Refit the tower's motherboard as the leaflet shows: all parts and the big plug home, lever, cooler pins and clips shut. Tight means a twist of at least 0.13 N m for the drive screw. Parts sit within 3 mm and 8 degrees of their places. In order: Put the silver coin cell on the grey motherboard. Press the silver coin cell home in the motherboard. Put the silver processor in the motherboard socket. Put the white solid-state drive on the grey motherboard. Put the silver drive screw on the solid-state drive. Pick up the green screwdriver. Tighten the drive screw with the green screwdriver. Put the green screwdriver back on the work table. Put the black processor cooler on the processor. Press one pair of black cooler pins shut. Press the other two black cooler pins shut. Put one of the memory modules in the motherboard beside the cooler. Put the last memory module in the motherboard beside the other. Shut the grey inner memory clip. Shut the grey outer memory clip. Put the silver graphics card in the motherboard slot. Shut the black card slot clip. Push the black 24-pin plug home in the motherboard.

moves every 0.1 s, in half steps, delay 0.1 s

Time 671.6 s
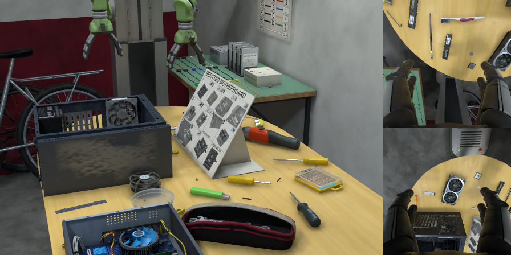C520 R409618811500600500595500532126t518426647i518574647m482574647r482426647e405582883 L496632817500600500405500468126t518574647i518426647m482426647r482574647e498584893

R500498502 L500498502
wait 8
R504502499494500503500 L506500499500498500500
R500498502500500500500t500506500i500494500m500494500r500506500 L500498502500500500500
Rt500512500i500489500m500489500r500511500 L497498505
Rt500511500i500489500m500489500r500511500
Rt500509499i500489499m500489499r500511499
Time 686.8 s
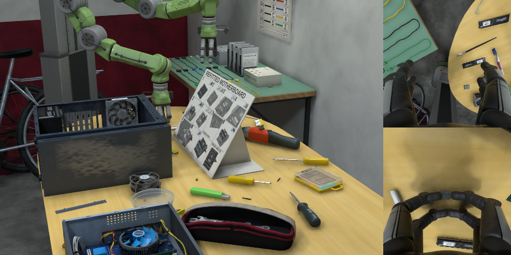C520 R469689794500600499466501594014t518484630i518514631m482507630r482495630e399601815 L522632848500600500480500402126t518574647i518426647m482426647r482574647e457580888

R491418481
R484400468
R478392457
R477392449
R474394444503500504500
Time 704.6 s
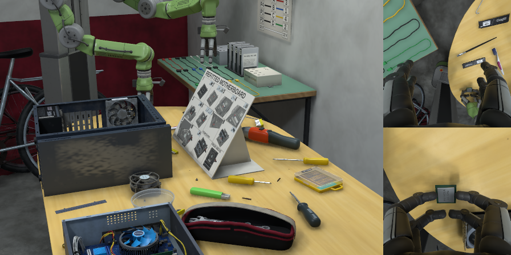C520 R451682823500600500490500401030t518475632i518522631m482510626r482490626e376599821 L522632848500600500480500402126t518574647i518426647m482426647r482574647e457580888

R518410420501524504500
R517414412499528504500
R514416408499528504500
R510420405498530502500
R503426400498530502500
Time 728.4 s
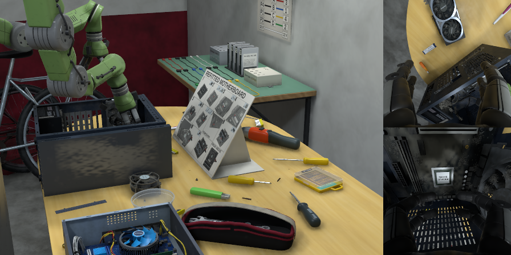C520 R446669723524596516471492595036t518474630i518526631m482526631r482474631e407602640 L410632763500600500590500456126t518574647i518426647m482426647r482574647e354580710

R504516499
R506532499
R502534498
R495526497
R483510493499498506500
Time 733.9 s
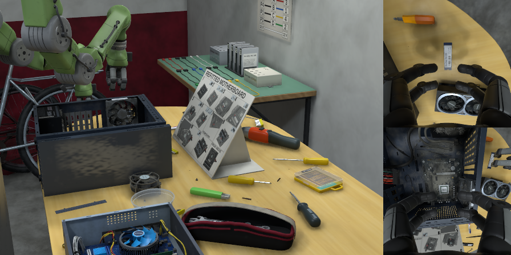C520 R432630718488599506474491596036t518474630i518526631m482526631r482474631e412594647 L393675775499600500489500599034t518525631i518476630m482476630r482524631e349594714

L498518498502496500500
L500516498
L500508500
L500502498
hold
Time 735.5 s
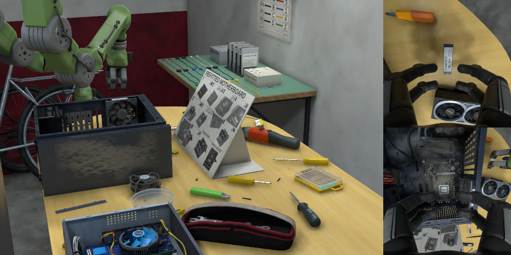C520 R432630718488599506474491596036t518474630i518526631m482526631r482474631e412594647 L392679775500600500486500599034t518525631i518475630m482475630r482525631e349594715

L500524500
L502548502
L502546500
L500532500
L498524498
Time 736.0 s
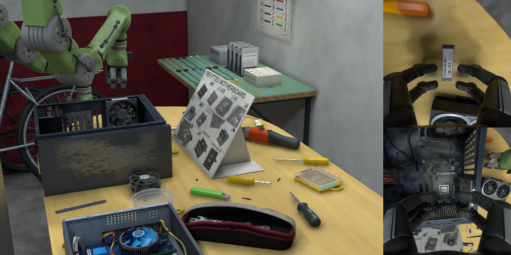C520 R432630718488599506474491596036t518474630i518526631m482526631r482474631e412594647 L393688775500600500486500599034t518525631i518475630m482475630r482525631e352593718

L497516496
L499508496
hold
hold
hold
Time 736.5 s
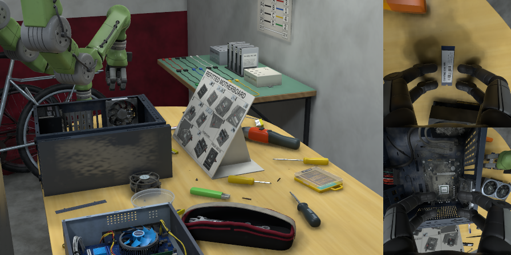C520 R432630718488599506474491596036t518474630i518526631m482526631r482474631e412594647 L393691775500600500486500599034t518525630i518476630m482476630r482524630e353591720

Li500499501m500499501
Lr500501501
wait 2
L499500496t500495500i500504500m500504500r500496500
hold
Li500505500m500505500r500495500
L497498496t500497500i500505500m500505500r500495500
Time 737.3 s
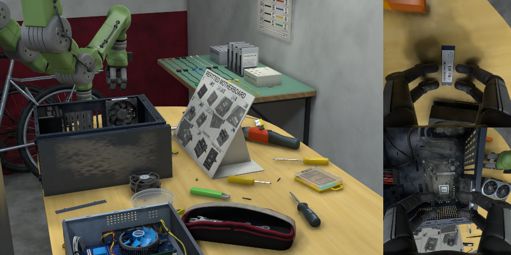C520 R432630718488599506474491596036t518474630i518526631m482526631r482474631e412594647 L393691775500600500486500599028t518521630i518478630m482478630r482522630e353592720

hold
Lt500498500i500505500m500505500r500495500
Lt500497500i500504500m500504500r500495500
Li500504500m500504500
Lt500497500i500500501m500500501r500500501
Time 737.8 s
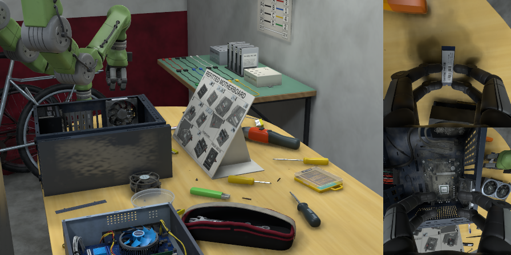C520 R432630718488599506474491596036t518474630i518526631m482526631r482474631e412594647 L393691775500600500486500599017t518517630i518484630m482484631r482516631e353592720

Lt500501500m500501500r500499500
Lt500497498i500506497m500506497r500493497
Lt500494496i500512493m500512493r500488493
Lt500491495i500516491m500516491r500484491
L500498498
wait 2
R539490479499492496500e511482496 L500496498e503500504
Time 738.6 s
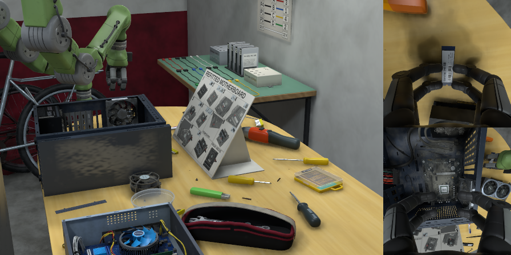C520 R432630718488599506474491596036t518474630i518526631m482526631r482474631e412594647 L393691775500600500486500599016t518517630i518484631m482484631r482516631e353592720

R580482460499484494500e520464488 L500492498e502502502
R595480453499482494500e525460490 L500486498e498502498
R597482453499482492500e527466493 L499474496e494504491
R595482453497482492500 L500448488500494500500r500483490
R594480455497482492500 L502420479502486500500
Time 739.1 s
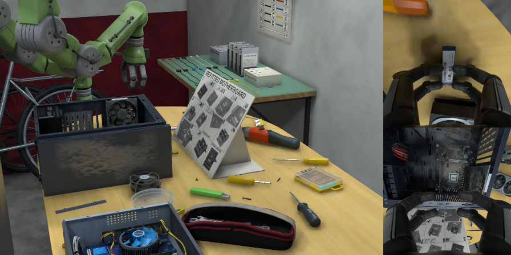C520 R451626709492600504462493592036t518474630i518526631m482526631r482474631e417587644 L393688775500600500486500599013t518515630i518486630m482485631r482517631e351593718

R594480455496482490500 L505400469502476502500
R594480455496482490500 L509390460502468502500
R594480455497482492500 L516388454502464502500
R588480458497482492500 L524392451503460504500
R554488474 L529398446503456504500
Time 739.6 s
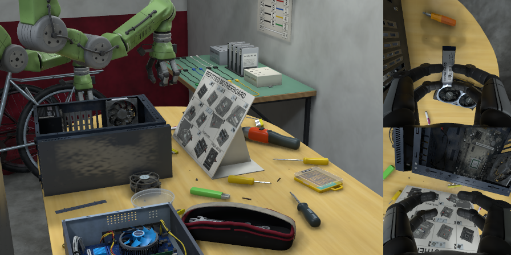C520 R478621697497600500446498584036t518474630i518526631m482526631r482474631e427580644 L395662766500600503463497593013t518515630i518486630m482485631r482517631e345598705

R517496491 L534404441504452501500
R500498498 L537420435506448501500
L540440426508446501500
R496498499 L543466411510440498500
L549486398513436496500
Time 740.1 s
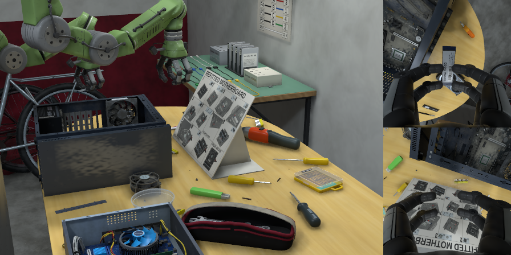C520 R485620694499600499442500582036t518474630i518526631m482526631r482474631e430578644 L404639750496599509426491566012t518515630i518486630m482485631r482517631e347596699

L549510396515436493500
L546526405517436491500
L541544422515442491500
L537556443512448490500
L531574466510450488500
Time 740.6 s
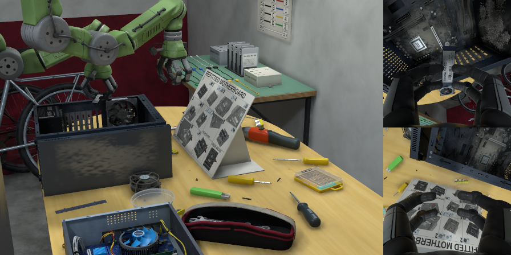C520 R485620694500600499442500582036t518474630i518526631m482526631r482474631e430578644 L417642725493597522401491512012t518515630i518486630m482485631r482517631e349599690

L528590485508454488500
L520590499507466491500
L512578508505476491500
L504562511
L498550511499496496500
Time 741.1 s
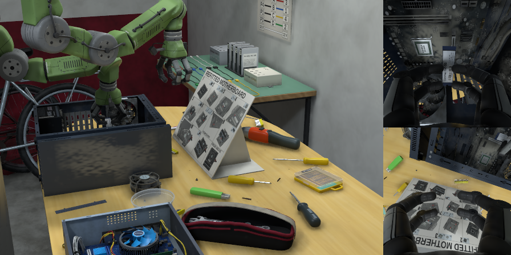C520 R485620694500600499442500582036t518474630i518526631m482526631r482474631e430578644 L424664721491596527403498474012t518515630i518486630m482485631r482517631e354600688

L495542509
L495536509
L495530507
L495526505
L496514503
